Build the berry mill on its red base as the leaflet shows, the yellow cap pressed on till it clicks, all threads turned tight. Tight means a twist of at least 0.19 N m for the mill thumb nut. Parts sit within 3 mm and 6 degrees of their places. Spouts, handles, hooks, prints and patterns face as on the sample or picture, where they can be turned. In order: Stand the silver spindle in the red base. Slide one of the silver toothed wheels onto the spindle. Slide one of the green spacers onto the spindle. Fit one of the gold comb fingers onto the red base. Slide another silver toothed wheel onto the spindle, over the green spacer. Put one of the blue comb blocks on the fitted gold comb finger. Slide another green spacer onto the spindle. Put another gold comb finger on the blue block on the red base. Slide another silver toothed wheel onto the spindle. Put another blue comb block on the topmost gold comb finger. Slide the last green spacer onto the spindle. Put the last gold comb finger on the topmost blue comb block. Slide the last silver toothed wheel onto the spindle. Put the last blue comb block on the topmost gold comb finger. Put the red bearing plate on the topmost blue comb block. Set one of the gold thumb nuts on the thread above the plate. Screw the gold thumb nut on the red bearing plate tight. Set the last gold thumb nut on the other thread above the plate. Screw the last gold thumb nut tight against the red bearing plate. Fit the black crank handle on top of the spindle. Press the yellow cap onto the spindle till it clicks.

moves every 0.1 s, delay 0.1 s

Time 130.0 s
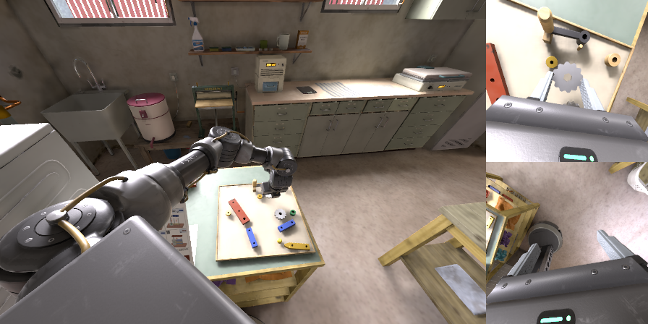C542 R653593242500600500582500442110e631501187 L531674382493593535598500518052e484582356 E535541

L447483511500489500500e465471516
L448484511500489501500e465472513
L448484511499489501500e465474510
L448485511499488501500e464480507
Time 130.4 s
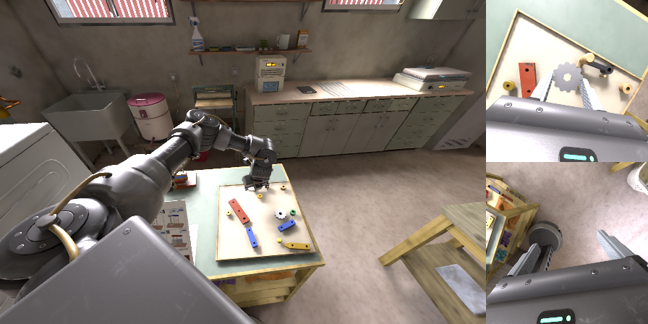C542 R653593242500600500582500442110e630501187 L509667386488593534594500533052e467572363 E535541

L447485511500487500500e460484505
L447486511500488500500e458487503
L447485511500488500500e461482501
L448485511500487500500e462483499
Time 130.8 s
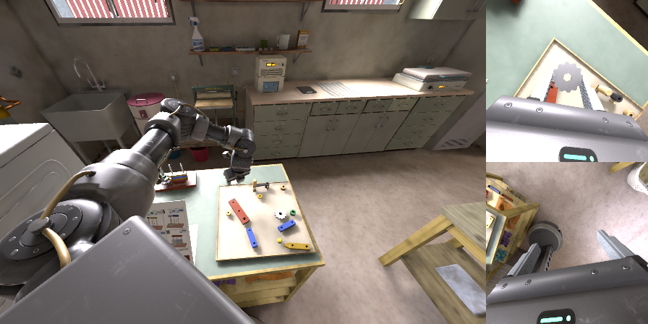C542 R653593242500600500582500442110e631501187 L487661391482593531587500549052e451565365 E535541

L447486511500487501500e463486497
L447487511500487501500
L448487511500488500500
L448488510500488500500
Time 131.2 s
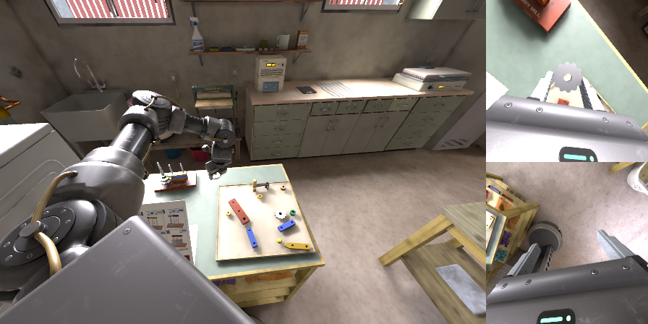C542 R653593242500600500582500442110e630501187 L467656396477593528577500563052e434559364 E535541

L448487510500488500500
L447487511500487501500
L448488511500488501500
L447488511501488500500e471493488
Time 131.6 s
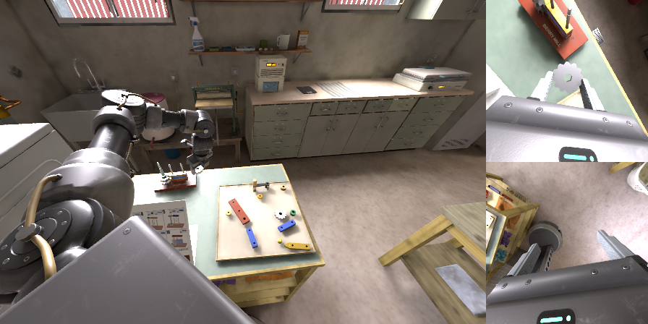C542 R653593242500600500582500442110e631501187 L442650401472593522563501578052e418557360 E535541

L447488511501488500500e473494488
L447489510500489500500
L447489510500490501500
L447490511500490501500
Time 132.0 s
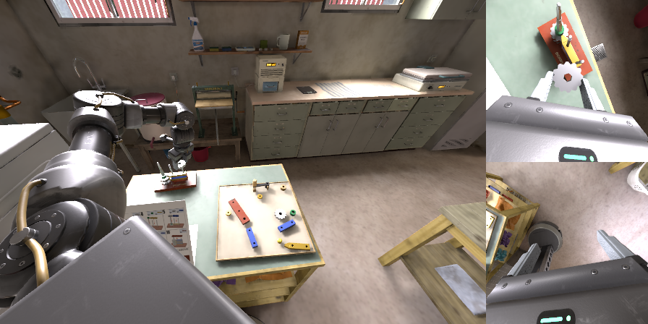C542 R653593242500600500582500442110e631501187 L420645405469593517549500587052e406555355 E535541

L449491511500490500500
L452493510501491500500
L461496508501493501500
L469500506500495501500
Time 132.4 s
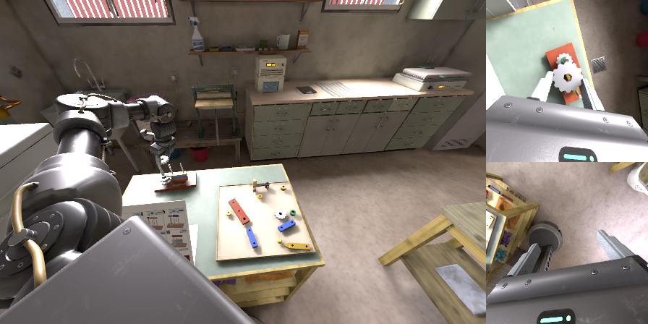C542 R653593242500600500582500442110e631501187 L399642410467593513537500593052e399555351 E535541

L482505504
L492509502500499500500
hold
L500502500
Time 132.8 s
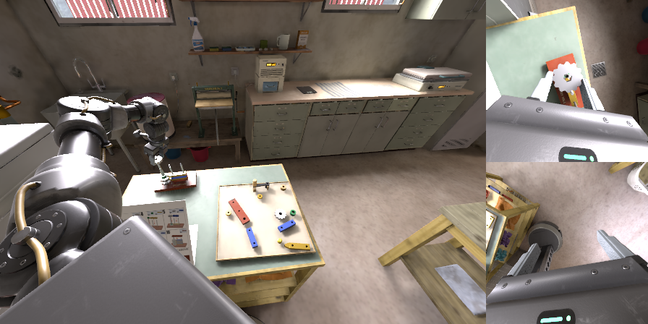C542 R653593242500600500582500442110e631501187 L392645411466593512534501594052e399557350 E535541

hold
hold
L500507500
L501515500501500501500
L501520500
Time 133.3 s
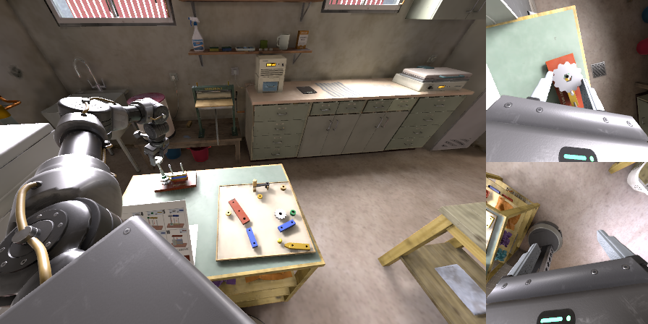C542 R653593242500600500582500442110e631501187 L392646411466593512534501594052e399558351 E535541

L500523500
L499523500
L500523500
L501519500
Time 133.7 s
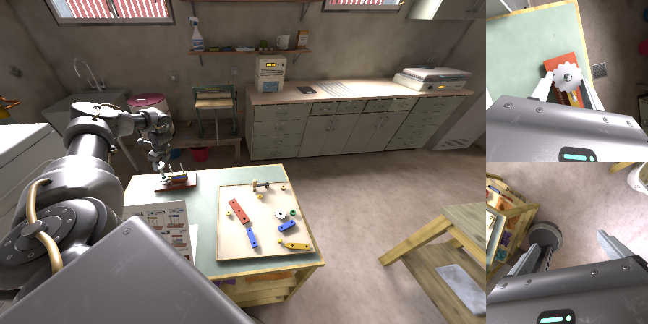C542 R653593242500600500582500442110e631501187 L392655411465593512534500594052e401562352 E535541

L501514499
L500507499
hold
hold
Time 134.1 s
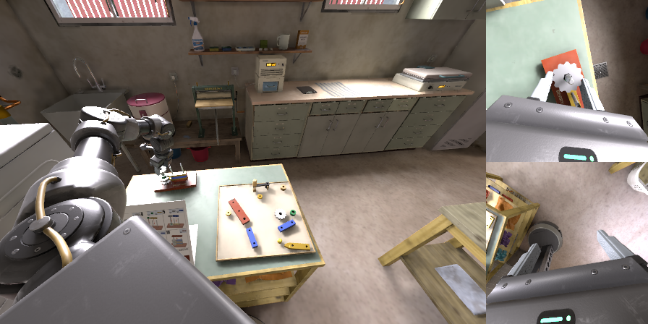C542 R653593242500600500582500442110e631501187 L392662411465593512534500594052e403565353 E535541

hold
L500504500
L500510500
L500515500
L501517500
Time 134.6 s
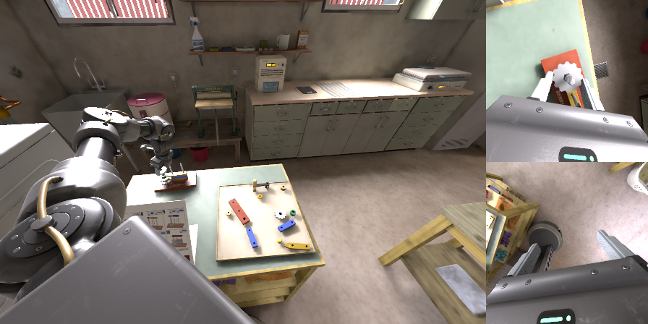C542 R653593242500600500582500442110e631501187 L392664411465593512534500594052e404566353 E535541

L500515500
L500510500500500500510
L500504500500500499509
hold
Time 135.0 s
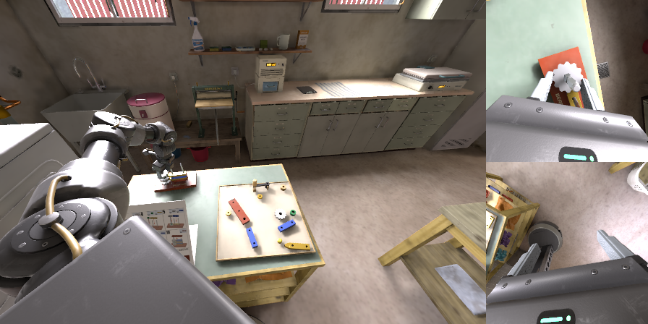C542 R653593242500600500582500442110e631501187 L392669411465593512534500594052e406570354 E535541

L500500499
hold
L500500500
hold
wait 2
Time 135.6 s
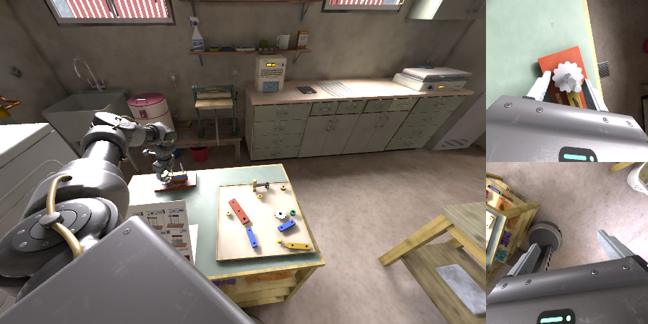C542 R653593242500600500582500442110e631501187 L392670411466593512534500594061e406570354 E535541

hold
L500489500
L500476500
L501462499500499500500
L503453498500498500500
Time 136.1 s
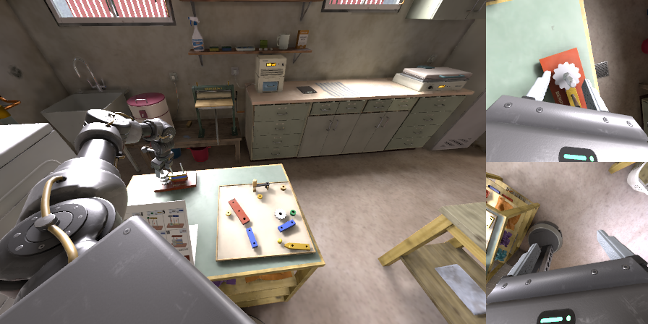C542 R653593242500600500582500442110e631501187 L392666411466593512534500594061e404567353 E535541

L512452495499497499500
L522456490499495498500
L534467486499494498500
L544475482499494498500e507484503
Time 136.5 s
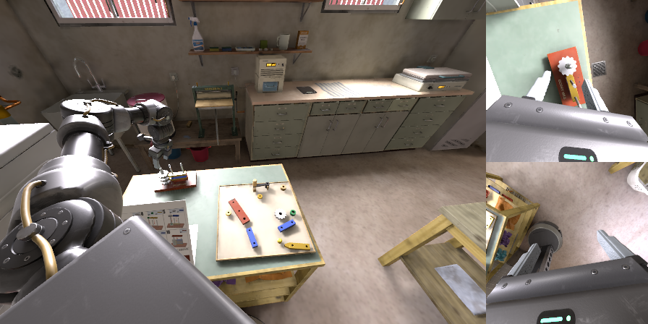C542 R653593242500600500582500442110e631501187 L399645408467594510528499596061e399559351 E535541

L551484480499494497500e513482507
L553490477499493497474e517483509
L554496476498493497500e522485511
L555500476498493496500e525489512
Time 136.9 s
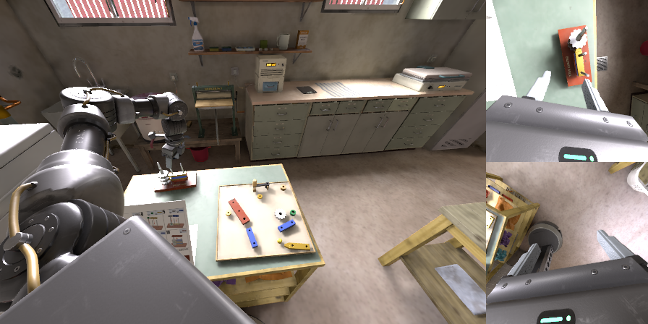C542 R653593242500600500582500442110e630501187 L419639400470595507519499598057e403552353 E535541

L556504477499492496500e527490512
L556506477499492496500e530488512
L555508476499492496500e533490512
L555509476499492496500e532496511
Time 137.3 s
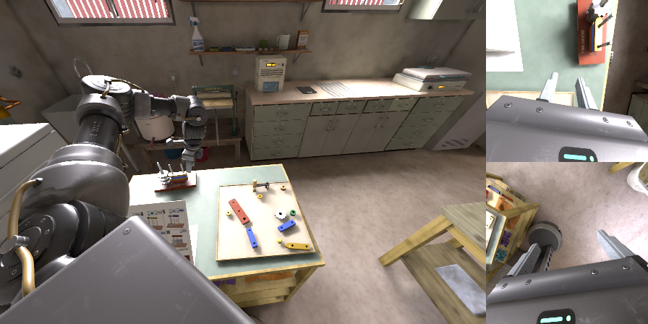C542 R653593242500600500582500442110e631501187 L442640390474597503509499600035e414547357 E535541

L555511476499492496500e534502511
L555512477499491495500e534505510
L554513478500492495500
L553513478500492496500
